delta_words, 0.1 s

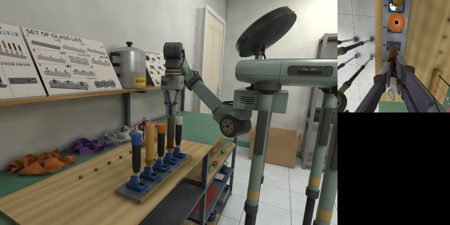R 16 162 858, 0 100 0, -91 0 42, 9. Base. Camera 427, 1 19 98, 100 -3 0

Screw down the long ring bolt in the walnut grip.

R right 0 cw 26 open 1 B500500500
